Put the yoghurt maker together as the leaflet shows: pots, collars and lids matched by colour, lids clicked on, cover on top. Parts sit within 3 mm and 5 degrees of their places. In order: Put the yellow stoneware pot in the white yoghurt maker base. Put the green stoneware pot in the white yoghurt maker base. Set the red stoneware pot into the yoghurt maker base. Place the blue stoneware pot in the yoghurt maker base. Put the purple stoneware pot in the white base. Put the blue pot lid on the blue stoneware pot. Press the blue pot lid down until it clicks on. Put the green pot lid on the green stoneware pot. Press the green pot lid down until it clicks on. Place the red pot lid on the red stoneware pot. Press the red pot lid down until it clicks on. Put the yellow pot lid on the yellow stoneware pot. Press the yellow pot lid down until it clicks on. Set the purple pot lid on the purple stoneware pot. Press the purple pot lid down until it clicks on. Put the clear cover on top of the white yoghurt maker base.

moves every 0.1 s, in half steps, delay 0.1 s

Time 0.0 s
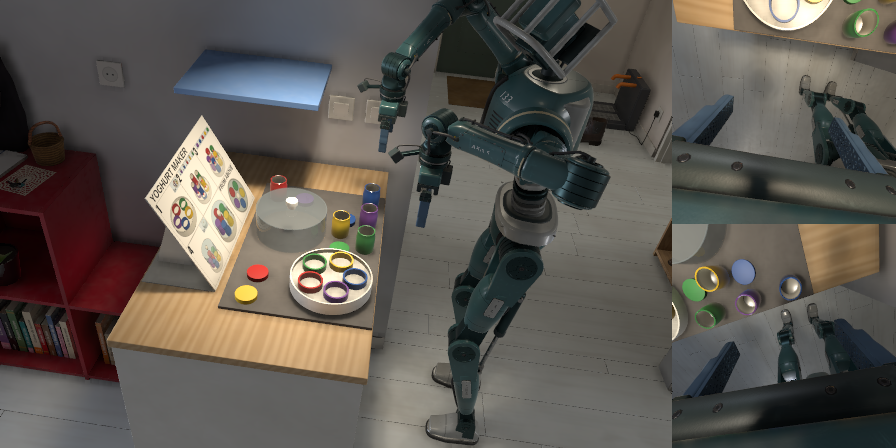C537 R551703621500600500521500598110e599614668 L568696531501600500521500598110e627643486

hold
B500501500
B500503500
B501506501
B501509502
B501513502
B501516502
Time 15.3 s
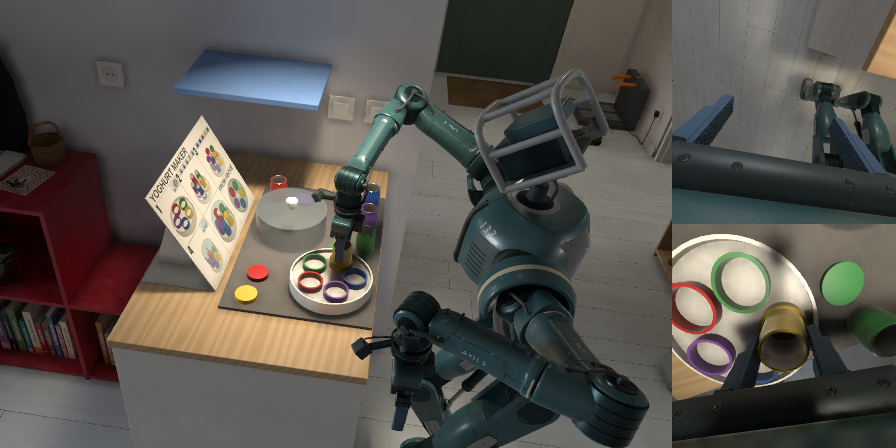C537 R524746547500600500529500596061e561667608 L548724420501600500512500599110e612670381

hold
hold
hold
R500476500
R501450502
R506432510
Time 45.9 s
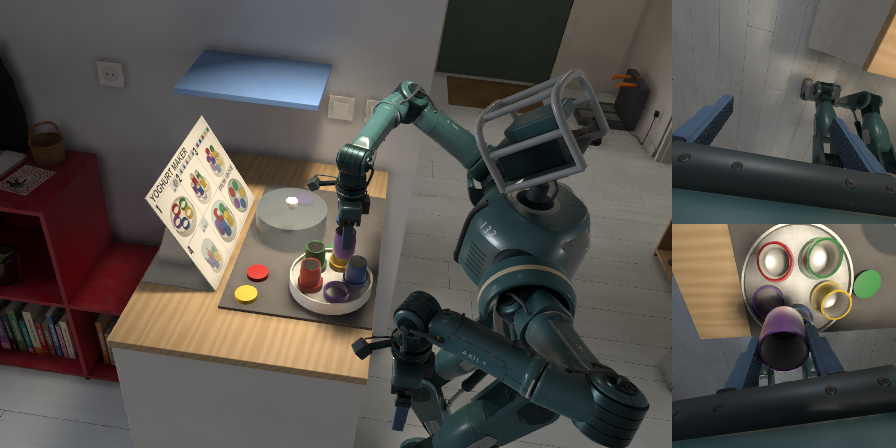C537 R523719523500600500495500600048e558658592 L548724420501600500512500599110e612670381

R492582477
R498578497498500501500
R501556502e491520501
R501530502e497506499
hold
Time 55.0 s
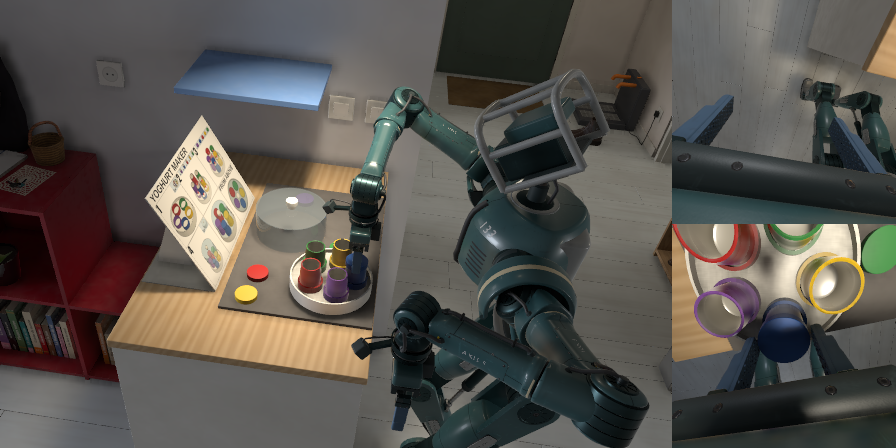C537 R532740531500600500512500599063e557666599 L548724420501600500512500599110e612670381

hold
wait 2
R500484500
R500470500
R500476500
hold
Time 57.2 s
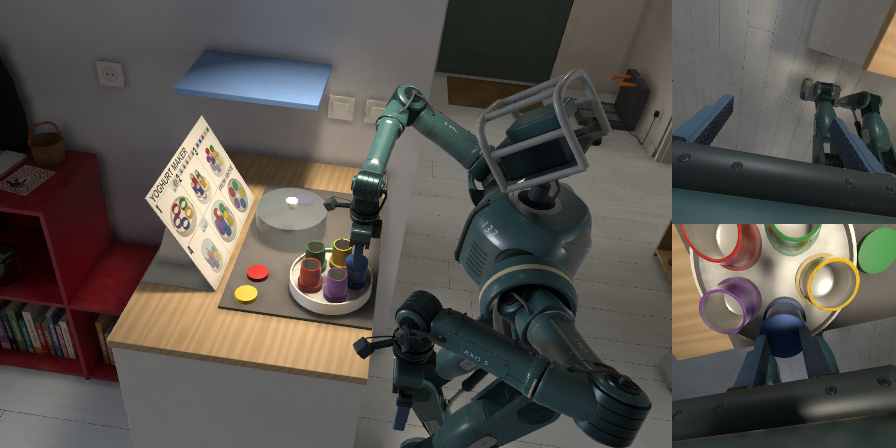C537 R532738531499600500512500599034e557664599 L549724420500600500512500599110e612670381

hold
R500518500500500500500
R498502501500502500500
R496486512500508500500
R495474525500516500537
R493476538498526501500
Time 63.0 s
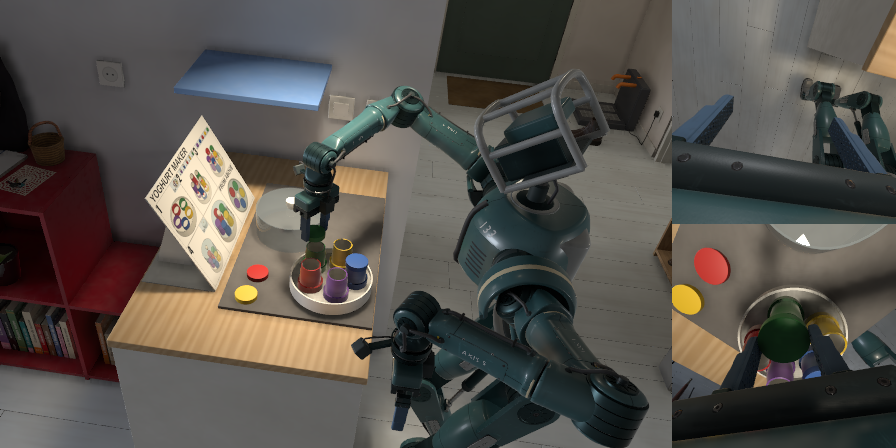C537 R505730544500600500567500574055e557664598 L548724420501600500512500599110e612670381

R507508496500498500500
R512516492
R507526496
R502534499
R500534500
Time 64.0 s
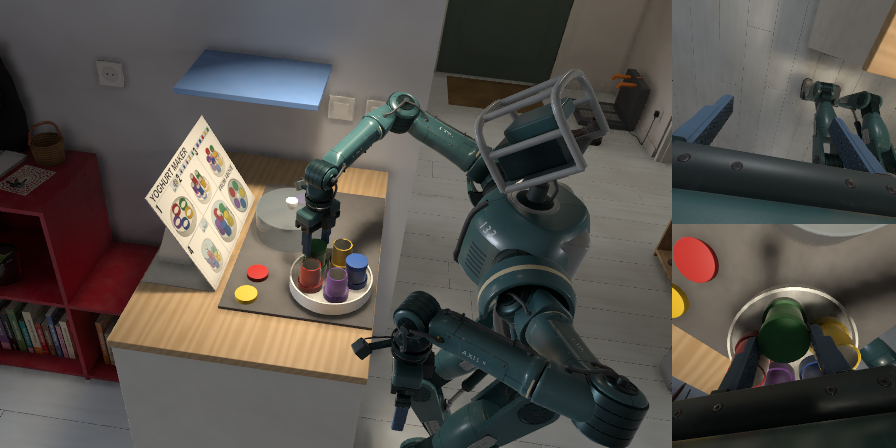C537 R507740543500600500566500575061e555669598 L548724420501600500512500599110e612670381

hold
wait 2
R500486500
R500474500
R500478500
R500490500
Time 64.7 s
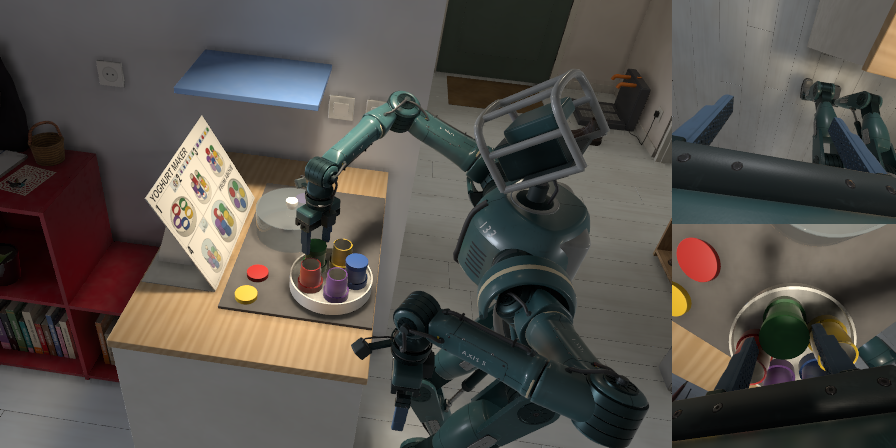C537 R507738543500600500566500575063e556668598 L548724420501600500512500599110e612670381

hold
hold
R500500500500500500471
hold
hold
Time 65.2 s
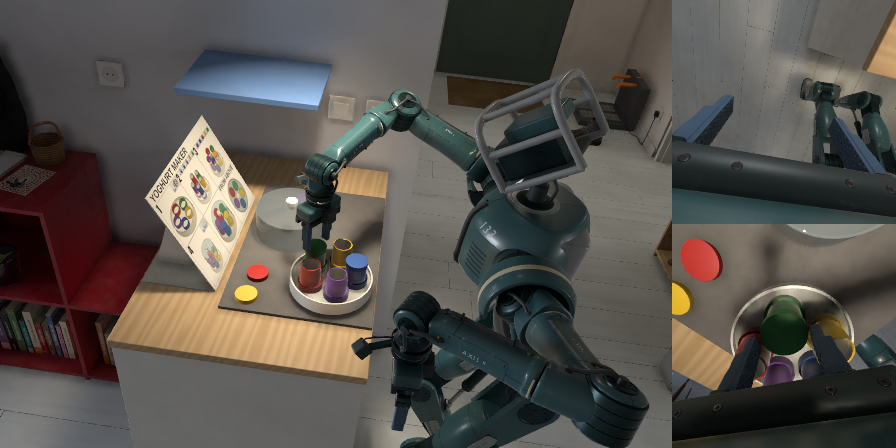C537 R507736543500600500566500575053e556667598 L548724420501600500512500599110e612670381

hold
hold
hold
R500506500
R500516500
R500524500
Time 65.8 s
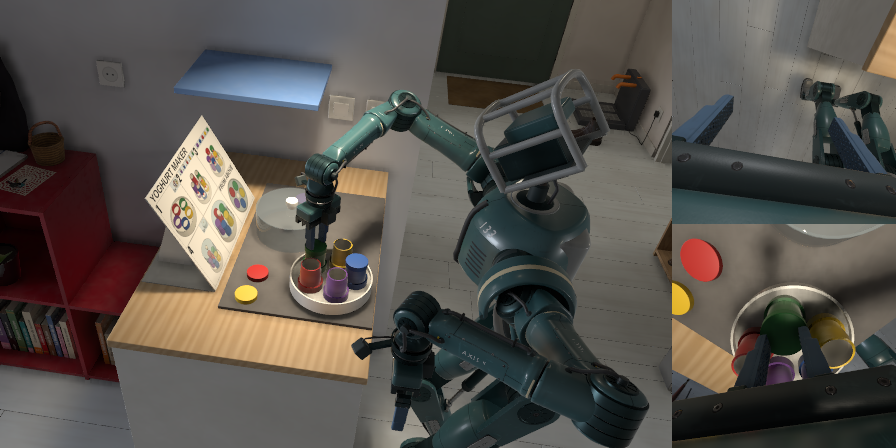C537 R507737543500600500566500575034e556667598 L548724420501600500512500599110e612670381

R500534500
R500540500
hold
R500538500501500497500
hold
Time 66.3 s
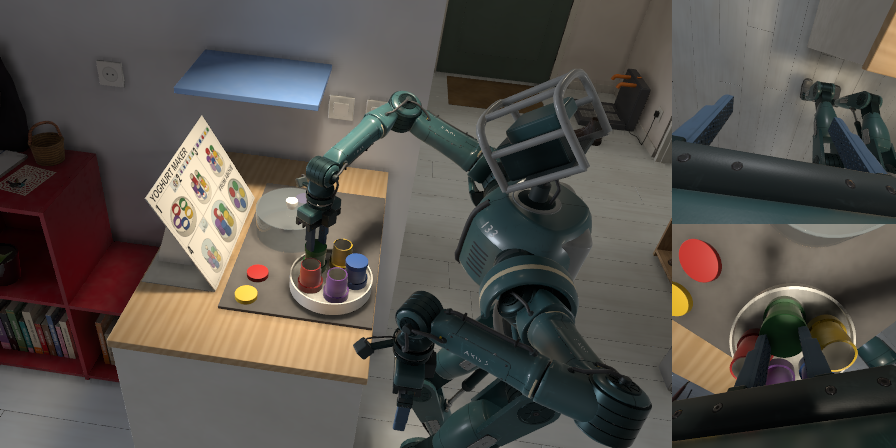C537 R507738543499600500566500575034e555668598 L549724420500600500512500599110e612670381

hold
R500520500e499500498
R497500499500500500500
R482472497502498503500
R458450498504498507500
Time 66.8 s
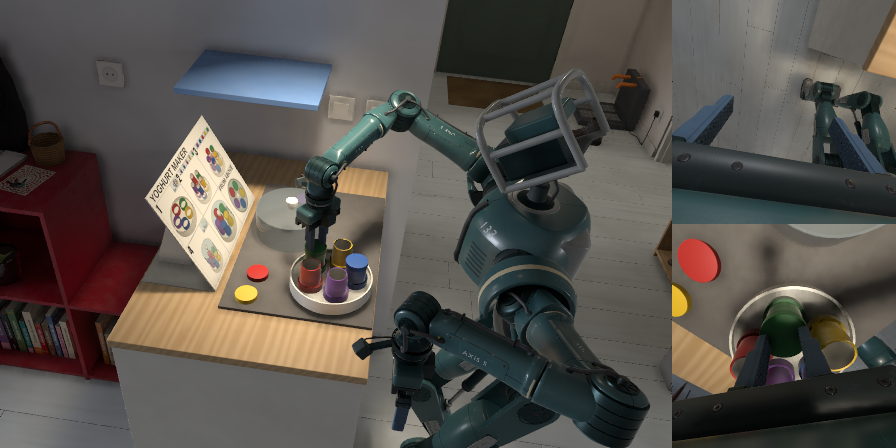C537 R506737543500600501566499575034e555666597 L548724420501600500512500599110e612670381

R430468495506496510500
R403504493509494511538
R394530494510492512500
R397544495510492512500
R413562494508494512500
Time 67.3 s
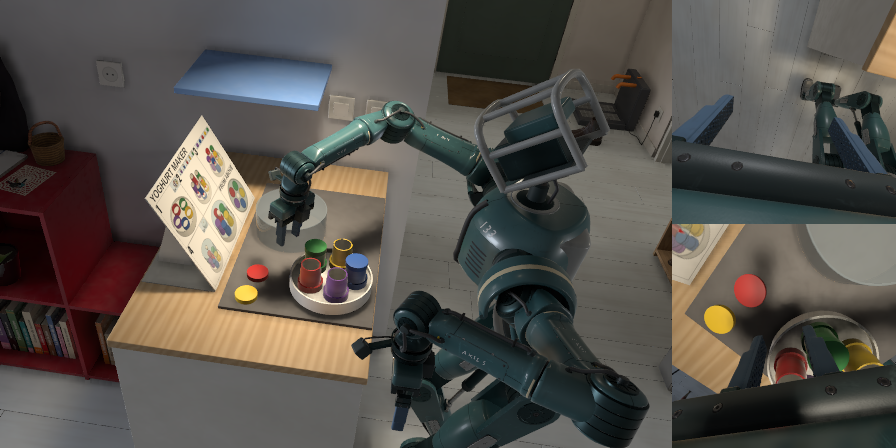C537 R483735542490599508562500578052e548674579 L548724420501600500512500599110e612670381

R433580496506496510500
R457584499505498508500
R478576500
R490546499
hold
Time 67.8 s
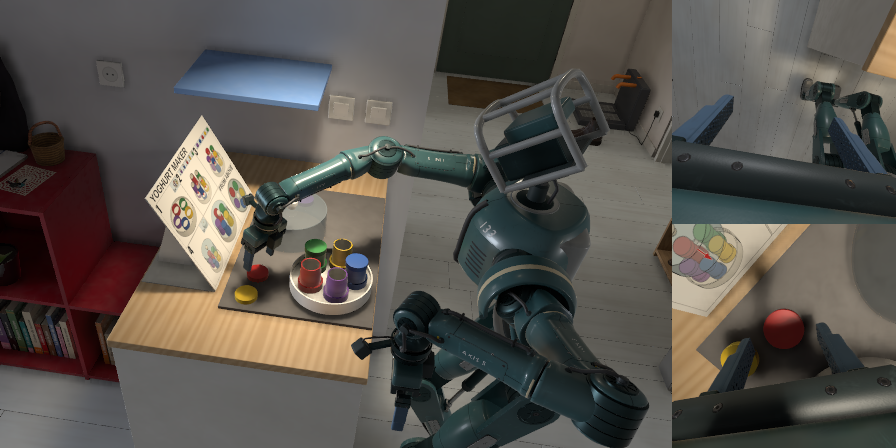C537 R471753541484598513560499580072e545687569 L548724420501600500512500599110e612670381

hold
hold
R501516502
R502532499
R502534499
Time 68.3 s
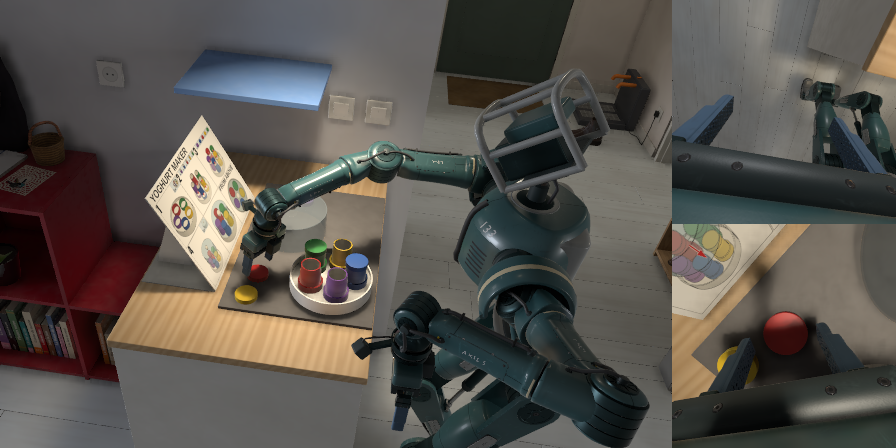C537 R470757541484598513560500580072e544689569 L548724420501600500512500599110e612670381

R500524500
R500514500
hold
hold
R500500500500498500471
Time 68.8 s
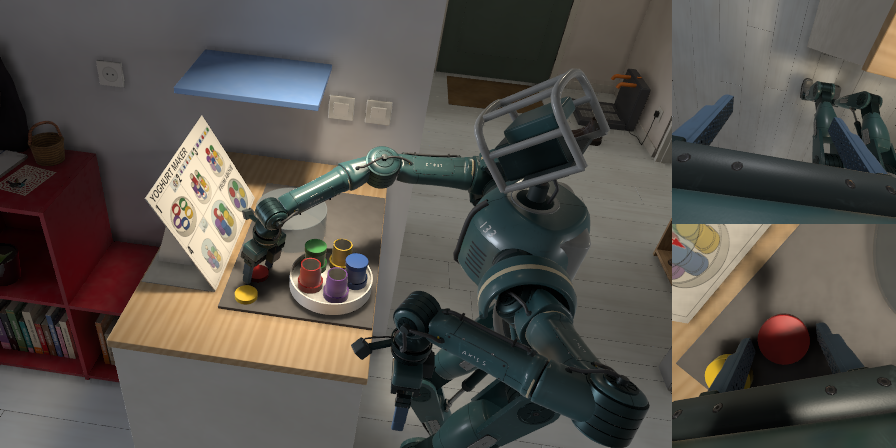C537 R470762541484598513560500580072e544692568 L548724420501600500512500599110e612670381

hold
hold
hold
hold
hold
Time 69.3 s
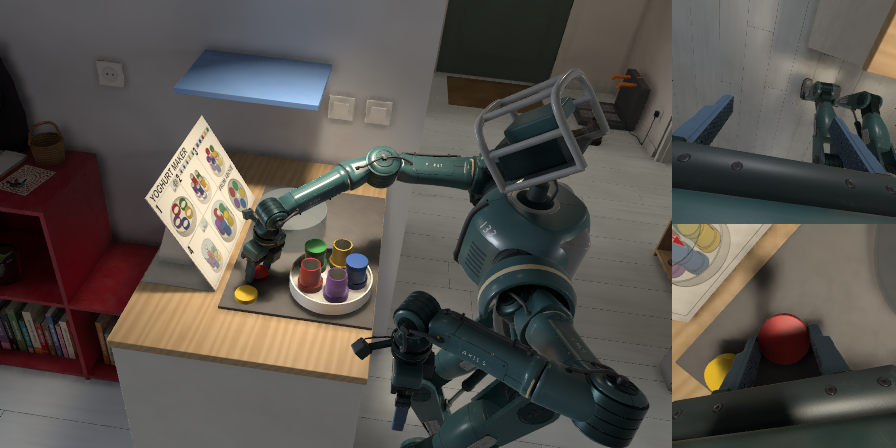C537 R470762541484598513559500580055e544692568 L548724420501600500512500599110e612670381

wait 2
R500472500
R503444498
R514422496500502500500e505446516
R525414491500504500500e510434520
R541418483500506500500e513432525
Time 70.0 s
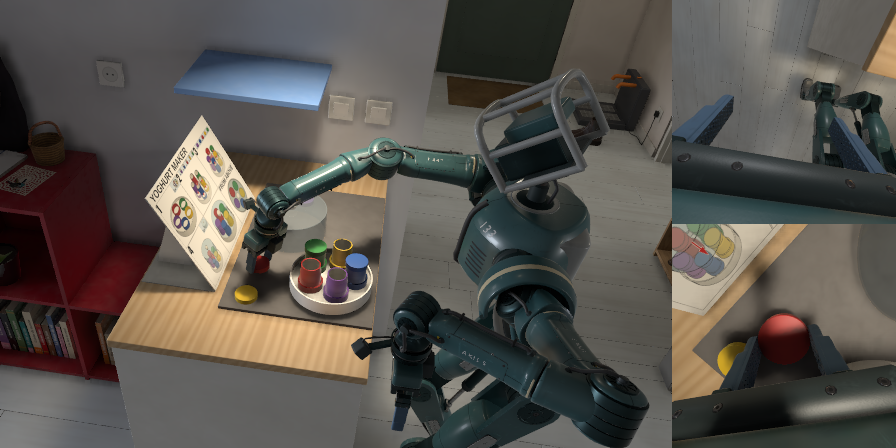C537 R471752540483598513560500580055e545685571 L548724420501600500512500599110e612670381

R559432474500508500500e517434527
R575446468500510500500
R583460466501512497500
R584472465501514497500
R583478463500514500500
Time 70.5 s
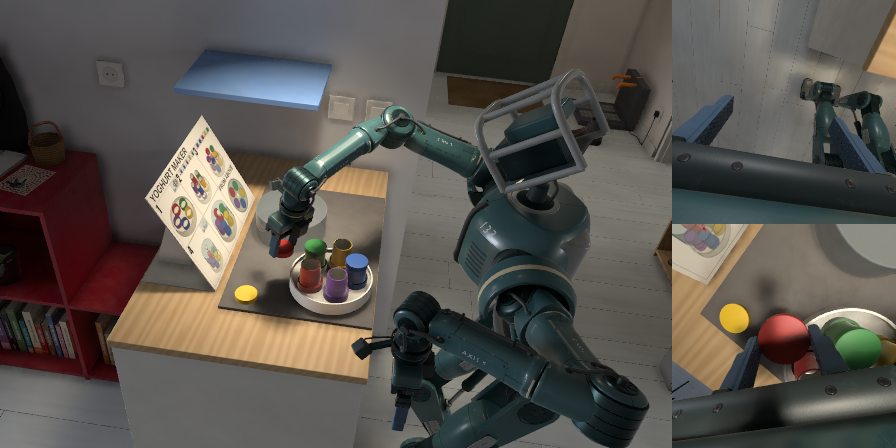C537 R491733532484598514568500574055e551665578 L548724420501600500512500599110e612670381

R567482471500510500500
R547486481499508498500
R524494489
hold
hold
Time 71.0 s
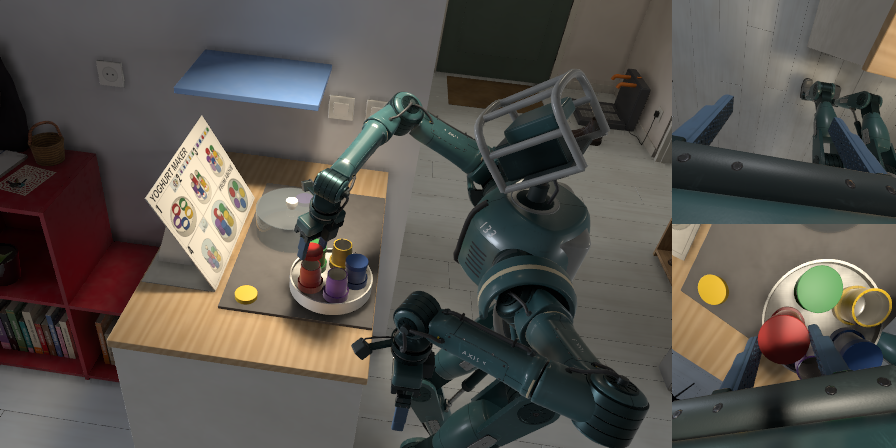C537 R504729526485598515573500568055e553660579 L548724420501600500512500599110e612670381

hold
hold
hold
R499500498
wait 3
R502508499
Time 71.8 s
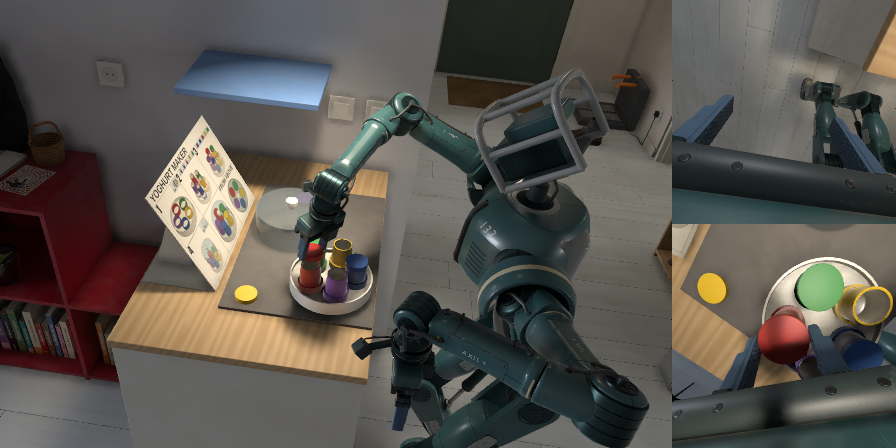C537 R504729526486598515573500568055e553660579 L548724420501600500512500599110e612670381

R501518497
R499528498
R500534500
R501532502
R500528500e497506495
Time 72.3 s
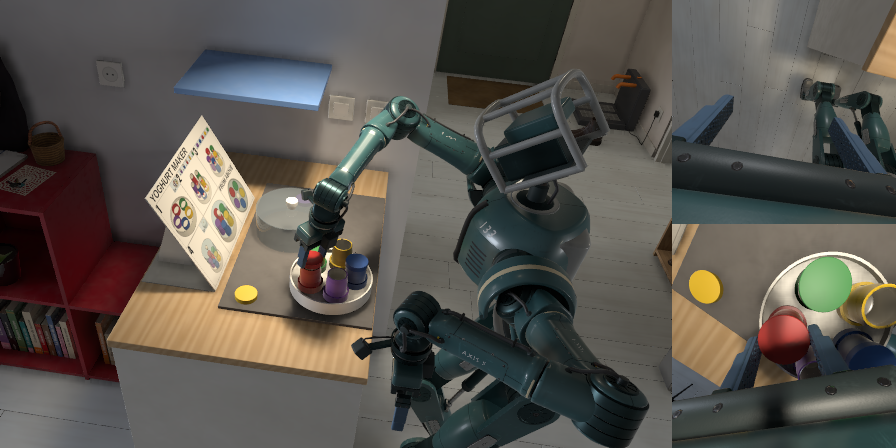C537 R504736526486598515573500568055e552662578 L548724420501600500512500599110e612670381

R500522500
R500514500500500500510
R500506500500500500508
hold
R500500500
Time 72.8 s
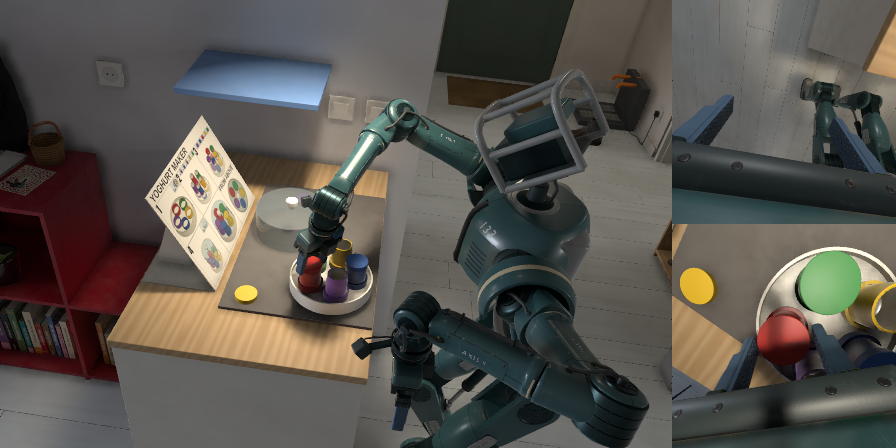C537 R504740526486598515573500568063e551664578 L548724420501600500512500599110e612670381

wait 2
R500484500
R500470500
R496476505
R490490511
hold
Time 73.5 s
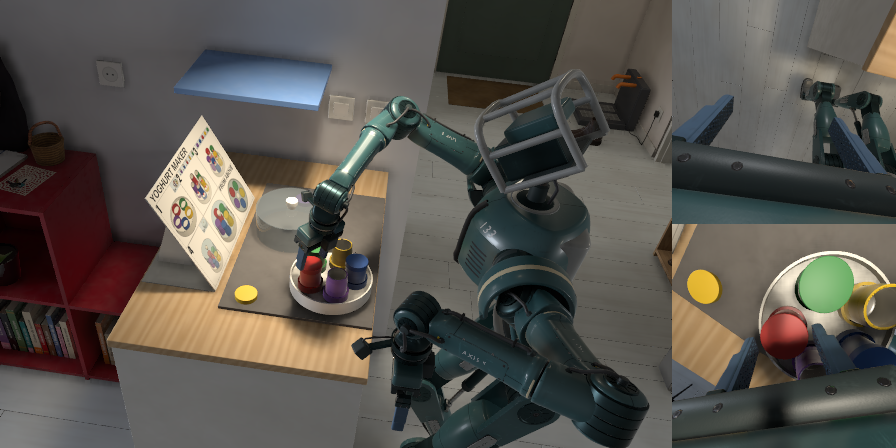C537 R504736526485598515573500568063e552662578 L548724420501600500512500599110e612670381

hold
hold
R500500500502500499471
hold
R500502500500500500500
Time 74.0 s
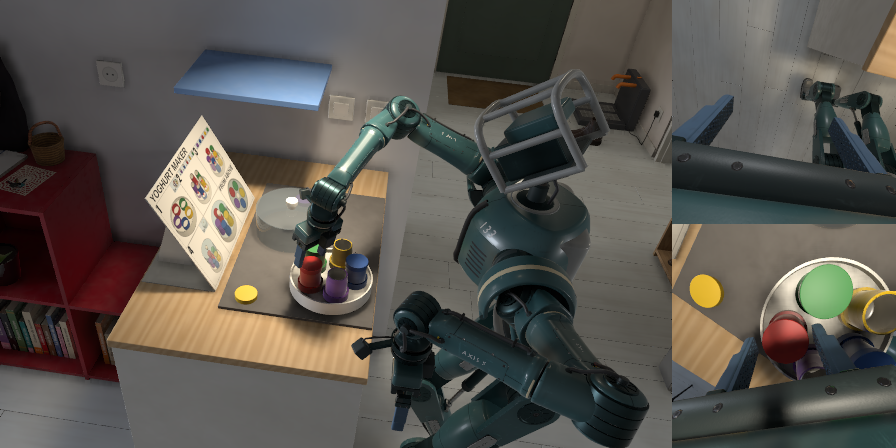C537 R503735527486598515573500568063e552662579 L548724420501600500512500599110e612670381

hold
hold
hold
R500504500
R500514500
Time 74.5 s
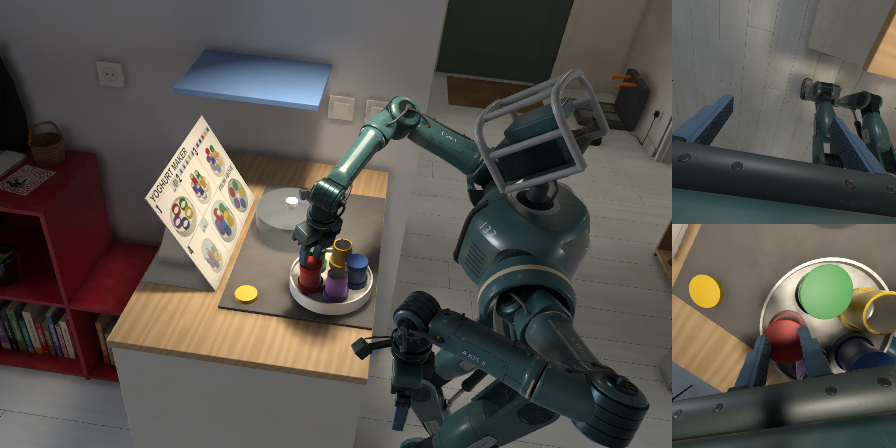C537 R503736527486598515573500568034e552663579 L548724420501600500512500599110e612670381

R500524500
R500532500
R500538500
hold
hold
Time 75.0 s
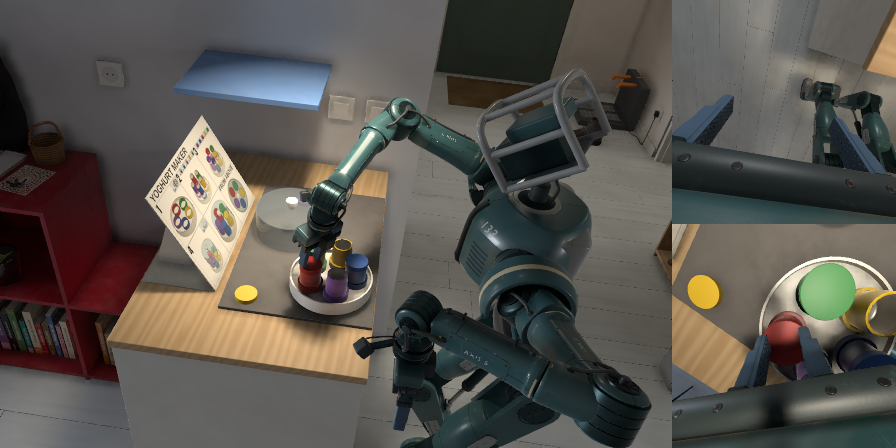C537 R503737527485598516573500568034e551663578 L549723420500600500512500599110e612670381

R500520500
R497500499500498500500
R482480497502492503500
R462466493503486505538
R443476489507478507500
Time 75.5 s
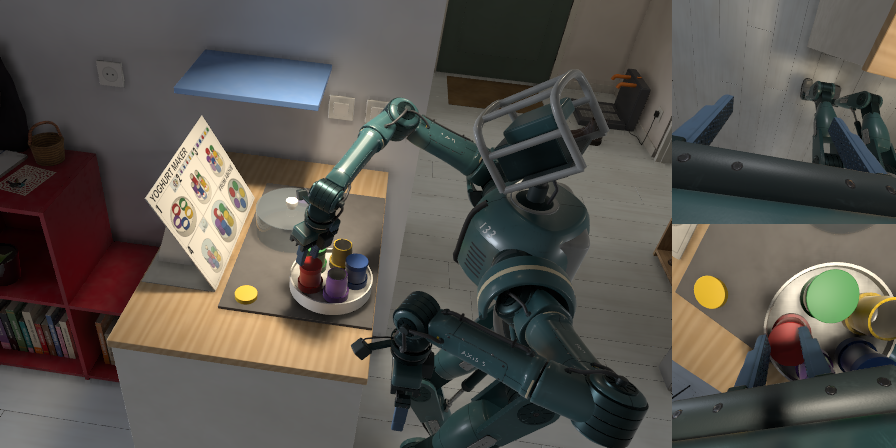C537 R500734527484597516570500571034e552663578 L548724420501600500512500599110e612671381

R428500487508472509500
R420512487506468510500
R420514487505468511500
R422522486505468511500
R424534485505468511500
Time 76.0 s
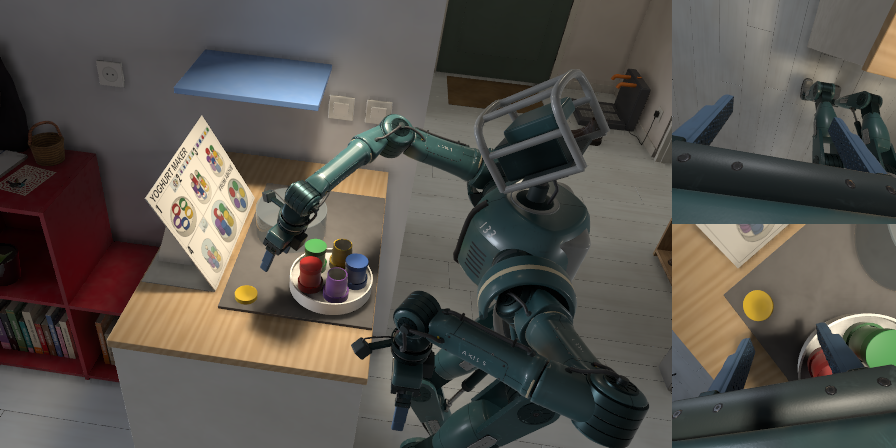C537 R480735524471594516548500588072e548670568 L548724420501600500512500599110e612670381

R431556485505472511500
R443572489504478509500
R462576493502486506500
R482564497500494504500
R494538499499498503500
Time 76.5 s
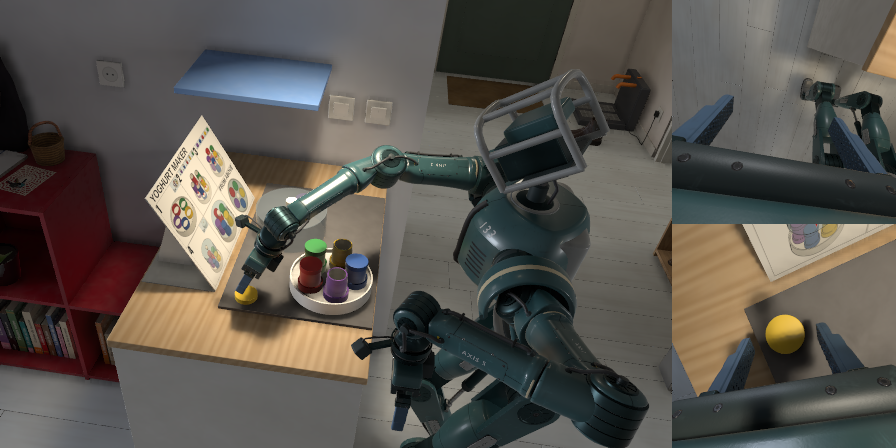C537 R465752521462592513529499596072e545685559 L548724420501600500512500599110e612670381

R499512498
hold
hold
R502516499
R502530499
R502532499
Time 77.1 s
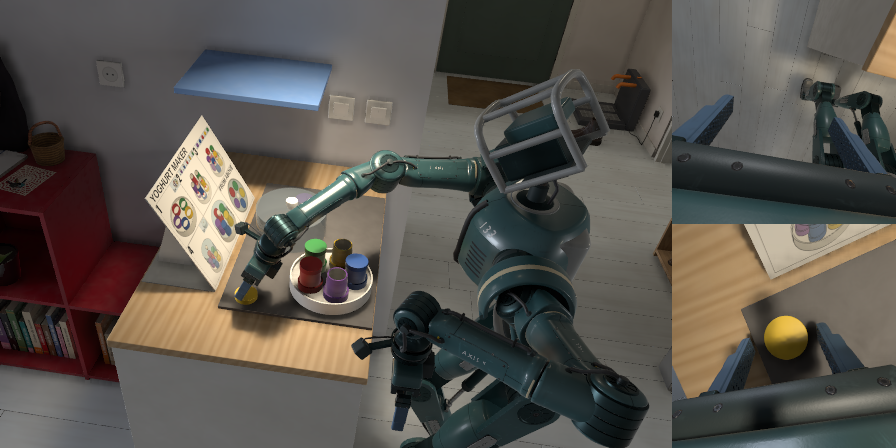C537 R465757521461591512529499596072e545690558 L548724420501600500512500599110e612670381

R500524500
R500512500
hold
hold
R500500500500500500471
hold
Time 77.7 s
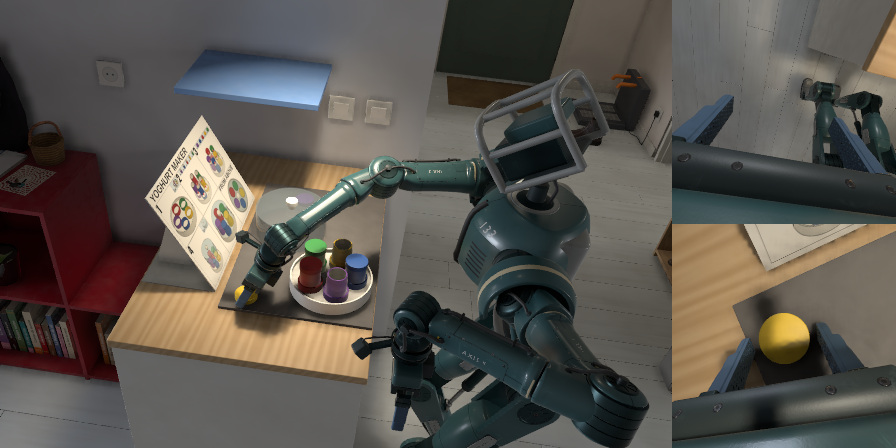C537 R465762521461591512529500596072e545692557 L548724420501600500512500599110e612670381

hold
hold
hold
hold
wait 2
R503466501
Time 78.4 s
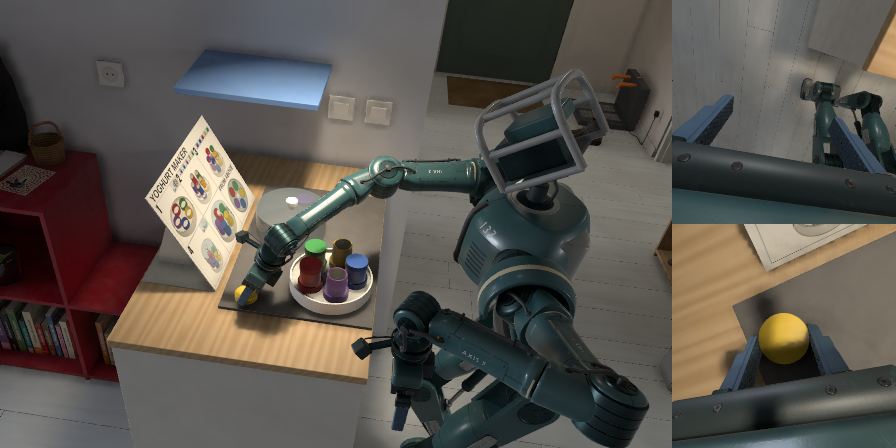C537 R465761521461591512529500596054e545692557 L548724420501600500512500599110e612670381

R509430503e503444519
R522410508
R535408513
R550418522500502500500
R566432532500504500500
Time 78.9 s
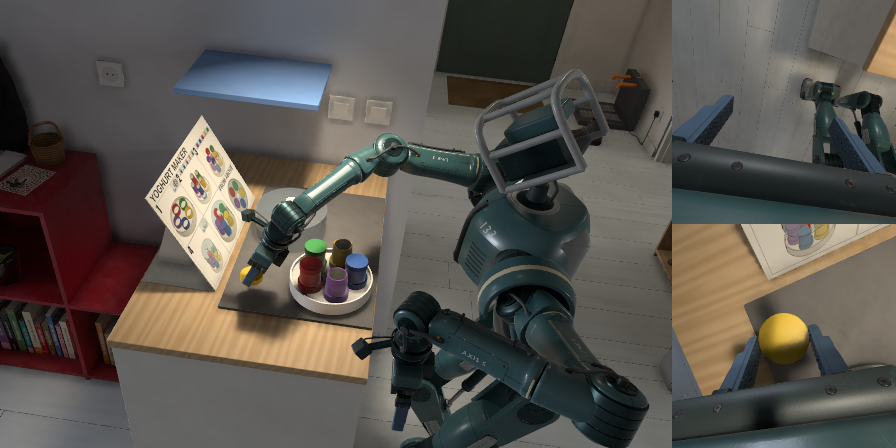C537 R470744522461591512529500596054e546678564 L548724420501600500512500599110e612671381

R578450536
R587466539501504497500
R592480543501506497500
R592490543e537454562
R594496542500504500500e541458557
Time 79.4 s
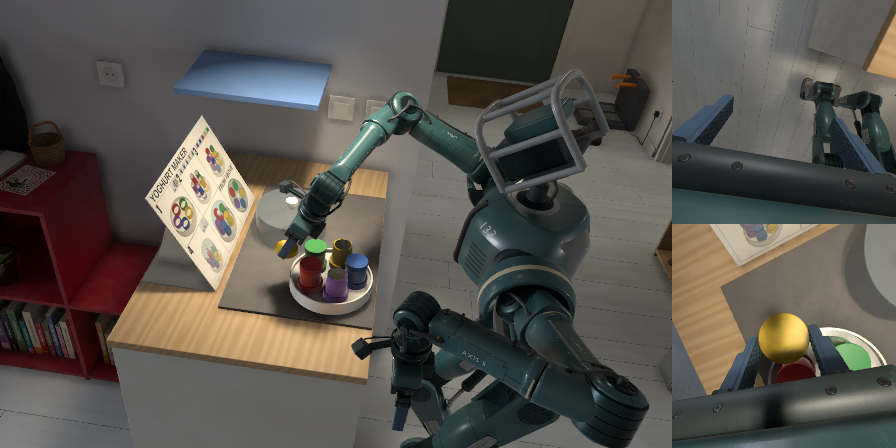C537 R491731532461591513532500595054e554660584 L548724420501600500512500599110e612671381

R594496542500506500500e540466555
R594496542e541472552
R589496542501504497500e541476549
R572498534501504497500
R551500524
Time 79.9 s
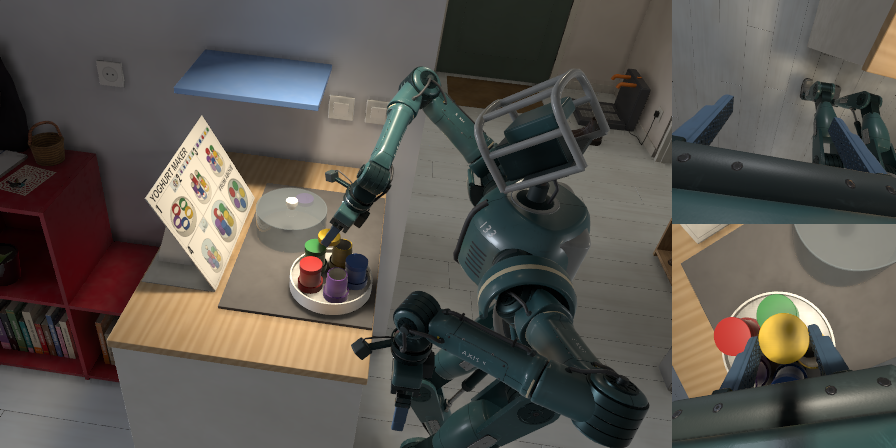C537 R517729543461591514536500593054e566650599 L548724420501600500512500599110e612670381

R526502512
hold
R500500500500502500500
hold
hold
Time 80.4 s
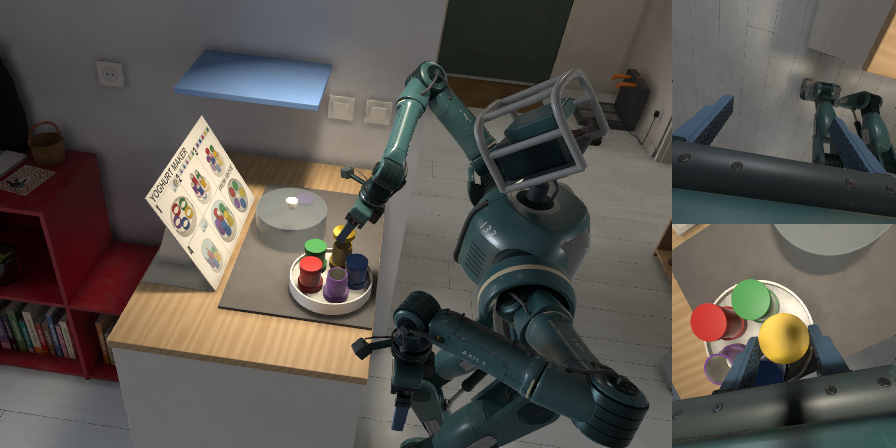C537 R524729546462591515537500593054e569649603 L548724420501600500512500599110e612670381

R498508501
R498518501
R498526501
R500532500
R500532500
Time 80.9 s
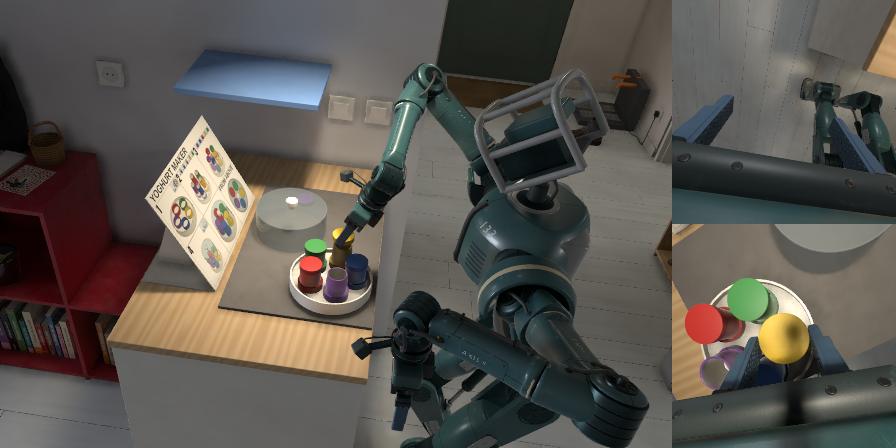C537 R523732547462591515537500593054e568650603 L548724420501600500512500599110e612670381

R500526500
R500520500
R500514500500500500510
R500508500500500500509
hold
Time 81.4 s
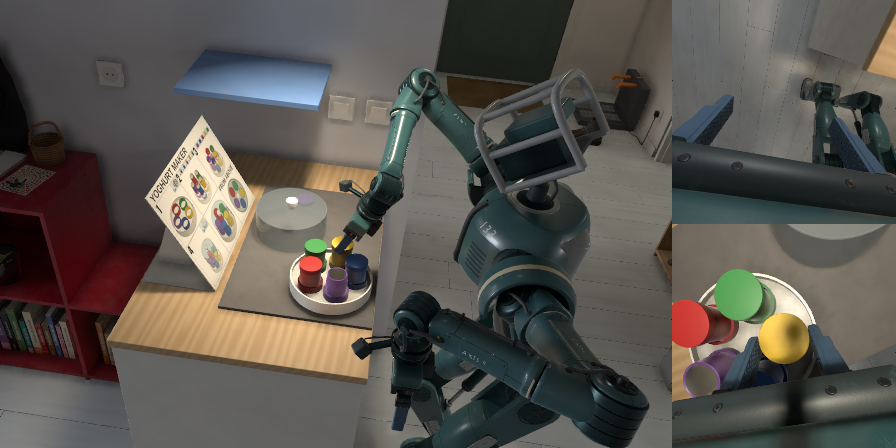C537 R524739547462591515537500593056e565653602 L548724420501600500512500599110e612670381

hold
hold
hold
R500484500
R500470500e514482500
R494476502
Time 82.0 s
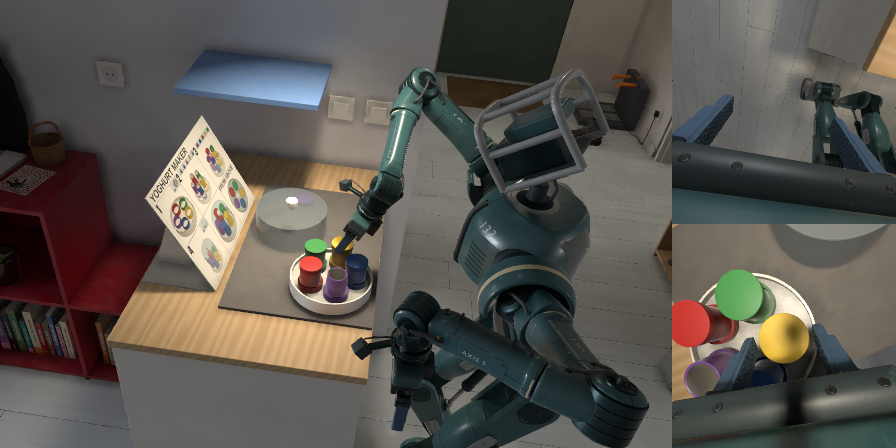C537 R524737547462591515537500593063e566653602 L548724420501600500512500599110e612670381

R491490504
R492500503
hold
hold
R500500500500500500471
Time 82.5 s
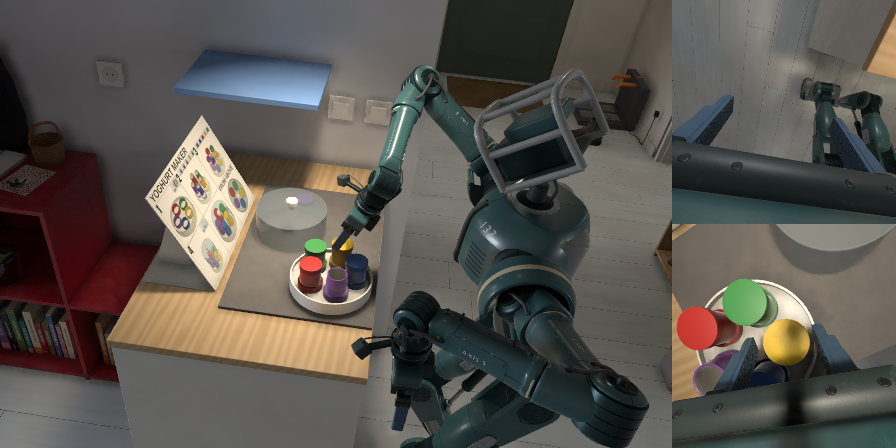C537 R522735547462591515537500593063e567652602 L548724420501600500512500599110e612670381

hold
hold
hold
hold
hold
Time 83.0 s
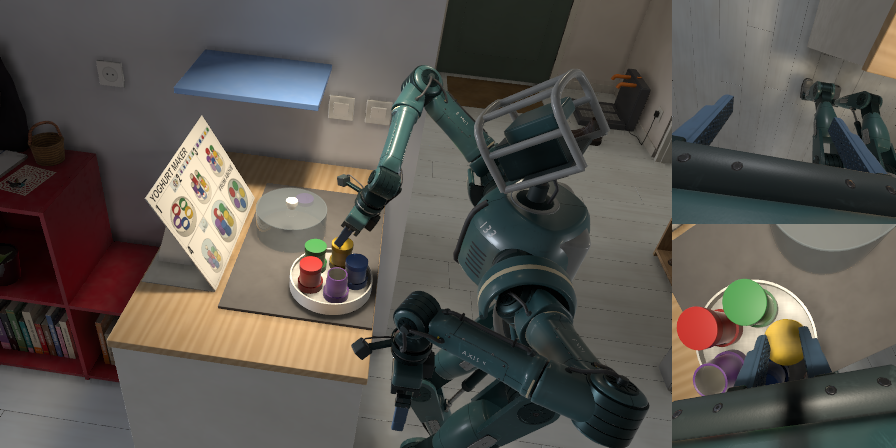C537 R522735547462591515537500593034e567652602 L548724420501600500512500599110e612670381

hold
R500510500
R500520500
R500528500
R500536500
R500538500
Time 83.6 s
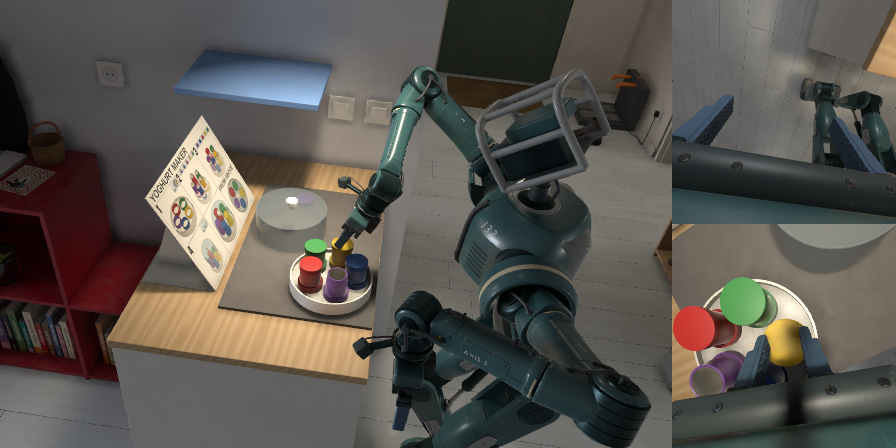C537 R522737547461591516538500593034e566652602 L549723420500600500512500599110e612670381

hold
hold
hold
R500518500499498498500
R499500503500498500500
R494474520499498503500
